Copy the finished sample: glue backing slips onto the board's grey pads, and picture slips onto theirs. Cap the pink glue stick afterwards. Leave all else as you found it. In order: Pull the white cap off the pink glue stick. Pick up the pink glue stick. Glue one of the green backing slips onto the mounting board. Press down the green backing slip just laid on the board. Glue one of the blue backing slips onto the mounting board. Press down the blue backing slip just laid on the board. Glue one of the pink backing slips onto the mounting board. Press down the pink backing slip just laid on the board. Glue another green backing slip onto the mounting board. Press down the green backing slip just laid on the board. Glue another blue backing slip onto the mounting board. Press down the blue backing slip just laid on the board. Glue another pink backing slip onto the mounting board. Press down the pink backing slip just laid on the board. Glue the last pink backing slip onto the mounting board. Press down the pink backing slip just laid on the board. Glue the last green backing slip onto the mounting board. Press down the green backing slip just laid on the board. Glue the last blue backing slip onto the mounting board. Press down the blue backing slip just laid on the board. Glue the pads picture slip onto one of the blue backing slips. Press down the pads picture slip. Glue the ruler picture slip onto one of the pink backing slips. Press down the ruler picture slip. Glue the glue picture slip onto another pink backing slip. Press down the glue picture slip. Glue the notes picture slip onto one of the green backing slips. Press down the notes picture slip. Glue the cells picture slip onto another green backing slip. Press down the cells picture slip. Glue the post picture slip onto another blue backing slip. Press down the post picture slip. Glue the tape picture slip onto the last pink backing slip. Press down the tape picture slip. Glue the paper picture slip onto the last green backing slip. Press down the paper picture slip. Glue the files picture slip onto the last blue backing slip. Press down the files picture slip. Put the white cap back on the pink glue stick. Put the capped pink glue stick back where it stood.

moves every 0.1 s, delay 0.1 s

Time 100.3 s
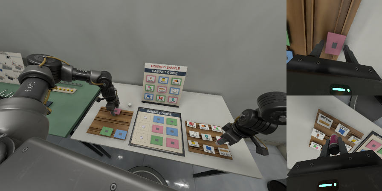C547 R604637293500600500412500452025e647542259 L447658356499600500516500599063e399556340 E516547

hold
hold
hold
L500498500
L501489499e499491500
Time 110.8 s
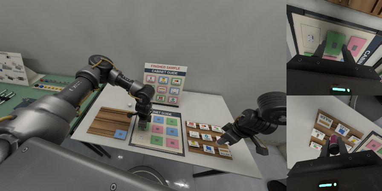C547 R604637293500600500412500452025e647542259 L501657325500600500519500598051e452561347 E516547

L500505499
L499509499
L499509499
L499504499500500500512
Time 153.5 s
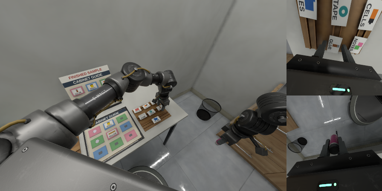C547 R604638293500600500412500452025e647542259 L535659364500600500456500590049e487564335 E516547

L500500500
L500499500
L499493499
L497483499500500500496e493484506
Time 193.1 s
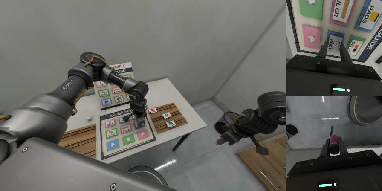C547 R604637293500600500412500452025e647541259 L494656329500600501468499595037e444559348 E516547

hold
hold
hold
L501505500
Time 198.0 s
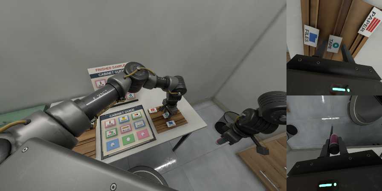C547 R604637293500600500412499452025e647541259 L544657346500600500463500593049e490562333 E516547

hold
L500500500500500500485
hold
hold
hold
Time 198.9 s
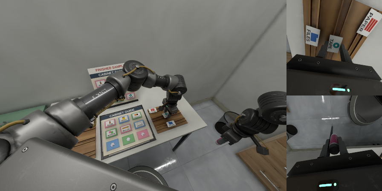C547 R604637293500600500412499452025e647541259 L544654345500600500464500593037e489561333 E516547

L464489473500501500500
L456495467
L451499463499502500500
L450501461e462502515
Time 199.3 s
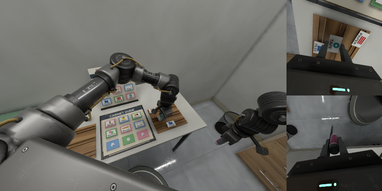C547 R604637293500600500412499452025e647541259 L531650336501600501465499594037e477556340 E516547

L450501461499502501500e466501511
L451500461500502501500e471498509
L452502463e478493506
L454505465e482495505
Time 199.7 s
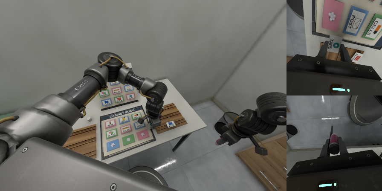C547 R604638293500600500412499452025e647541260 L512650321501600501467499595037e464556345 E516547

L464508472499501500500e486501503
L476517481e492513501
L489517491
L496511497
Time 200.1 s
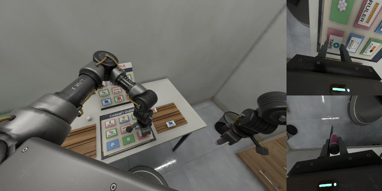C547 R604637293500600500412500452025e647541260 L500654312501600500469500595037e458557346 E516547

hold
hold
hold
L500505500
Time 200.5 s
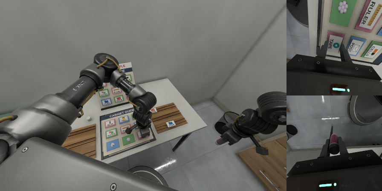C547 R604637293500600500412499452025e647541259 L499656312500600500468500595037e458559346 E516547

L501509500
hold
L500503500500500500512
hold
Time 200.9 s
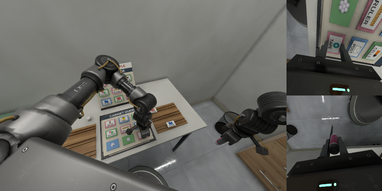C547 R604637293500600500412499452025e647541259 L500658312500600500468500595037e458561346 E516547

hold
L500500500
L500499500
L501494498
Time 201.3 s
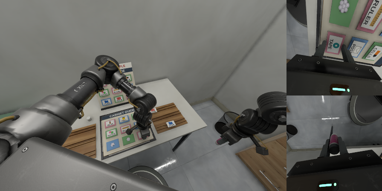C547 R604637293500600500412499452025e647541259 L500659312500600500468500595049e458561346 E516547

L503489495499500499500
L507489487495500496500
L510492481492500493500
L509498482492500493500
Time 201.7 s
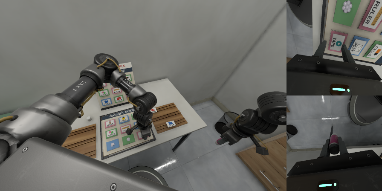C547 R604637293500600500412499452025e647541260 L501655309503600497468504595049e458559346 E516547

L506503489495500495500
L502509495
L501513498
L500510499
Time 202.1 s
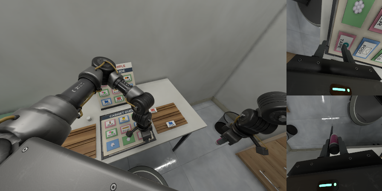C547 R604637293500600500412500452025e647541259 L503657305509599491469512594049e454563347 E516547

hold
L500507500
hold
hold
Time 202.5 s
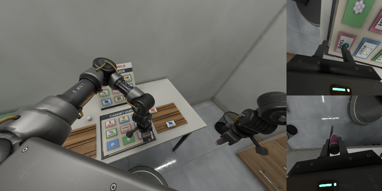C547 R604637293500600500412500452025e647541260 L503657305508599492469510594049e455564347 E516547

L500495501
L501485504
L505479516499501500500
L509481529500502501500
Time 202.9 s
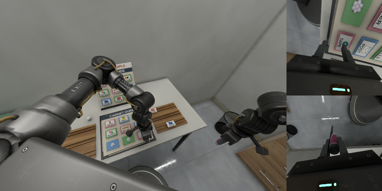C547 R604637293500600500412499452025e647541259 L503654306508599491469511594049e454562346 E516547

L513489544502502502500e498481501
L516497554503503502500e503486501
L517501559503503502500e507488500
L518501559503503502500
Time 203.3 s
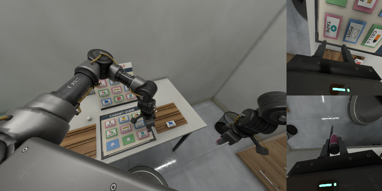C547 R604637293500600500412500452025e647541260 L509650322506600493472508596049e454555347 E516547

L517500559503503503500
L517501559503503503500
L516503555503503502500
L515505550503502502500
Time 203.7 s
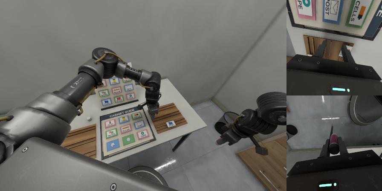C547 R604638293500600500412500452025e647541260 L515651344502600496475505597049e459553346 E516547

L511512535
L506516520502501501500
L503513508
hold
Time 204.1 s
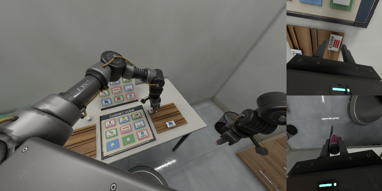C547 R604638293500600500412499452025e647541259 L519656357500600498477502597049e466556344 E516547

hold
L499500499
hold
hold
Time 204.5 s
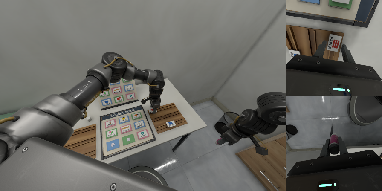C547 R604638293500600500412500452025e647541259 L519656357500600498477502597049e467557344 E516547

L500500500
L500502500
L500505499501499500500
L499507498
hold
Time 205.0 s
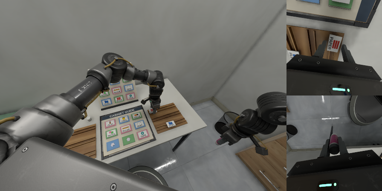C547 R604638293500600500412499452025e647541259 L519657357500600499477501597049e467558344 E516547

L499501500501500500500
L500500500
Le502497500
hold
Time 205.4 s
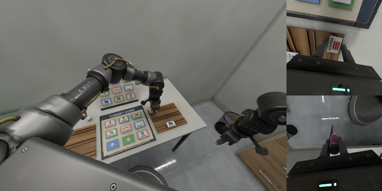C547 R604638293500600500412499452025e647541259 L519658356500600500477500597049e467559344 E516547

hold
hold
L499500500500500500484
hold
hold
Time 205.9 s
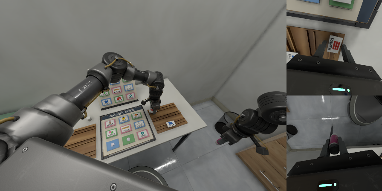C547 R604637293500600500412500452025e647541259 L519658356500600500477500597049e467557344 E516547

hold
L500498499
L499489498
L496479495
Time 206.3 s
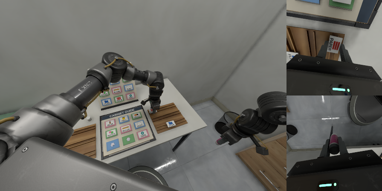C547 R604637293500600500412499452025e647541259 L519658356500600500477500597037e467557344 E516547

L487478485500499500500
L478484472
L468492461499498500500e467492507
L464496455499498500500e467495506
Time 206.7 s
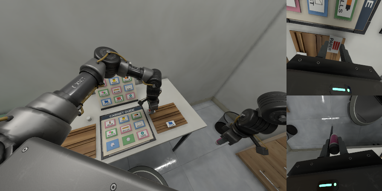C547 R604637293499600500412499452025e647541259 L513651350500600501476499597037e461553346 E516547

L461499452e469497505
L461501450499498501500
L462499451499497501500
L461500451
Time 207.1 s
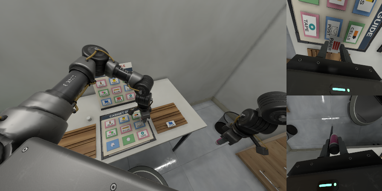C547 R604637293500600500412499452025e647541259 L499650332500600500473500596037e450551348 E516547

L461500452500498500500
L461501452500498500500e491504501
L464503454
L468506459499498501500
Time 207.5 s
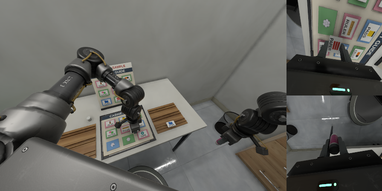C547 R604637293500600500412499452025e647541259 L485650314500600501470500595037e443554348 E516547

L478513471
L487517484
L495514494
L498507499
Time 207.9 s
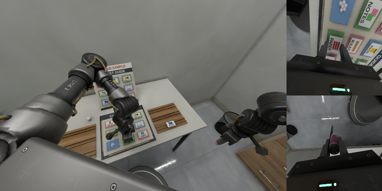C547 R604638293500600500412499452025e647541260 L477655304500600500469500595037e444560348 E516547

hold
hold
hold
hold
L500505499500499500500
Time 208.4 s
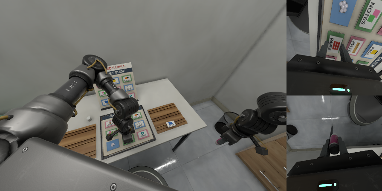C547 R604638293500600500412500452025e647541260 L477656304499600500469500595037e444562348 E516547

L501510499500498500500
L501510499
L500505500500499500512
L500501500
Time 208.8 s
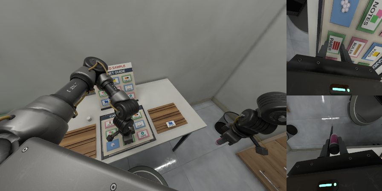C547 R604638293500600500412500452025e647541259 L477659304499600500467500594037e444564348 E516547

hold
hold
L500499500
L501494498500500499500
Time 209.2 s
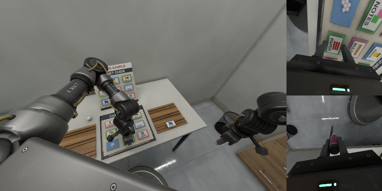C547 R604638293500600500412499452025e647541259 L477659304499600500467500594049e444564348 E516547

L502488495498500498500
L507488487495501495500
L510491481492501492500
L509498482493501492500
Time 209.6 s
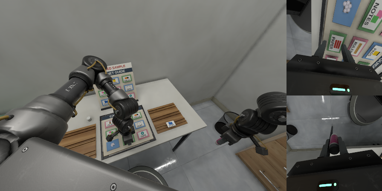C547 R604638293500600500412499452025e647541260 L478656302502600497467503594049e442562348 E516547

L505503489
L502509495498500498500
L502513498
L500510499
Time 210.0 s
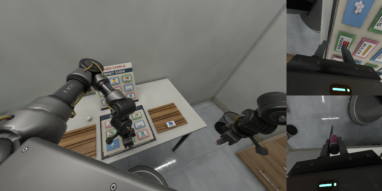C547 R604638293500600500412500452025e647541259 L481657297509599491468512594049e438566348 E516547

hold
hold
hold
L501496500
